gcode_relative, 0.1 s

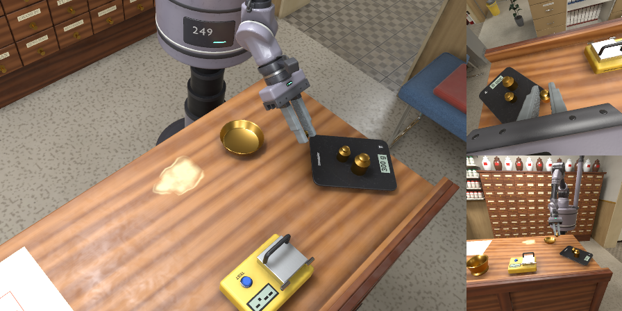R 543 244 1020, 51 52 -69, 72 -70 1, 20. Camera 1257 14 1835, -62 6 -79, -1 100 8

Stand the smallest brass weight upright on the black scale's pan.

G91 G1 X-13.9 Y17.9 Z-8.1 A0.0 B0.1 C1.8 S10.0
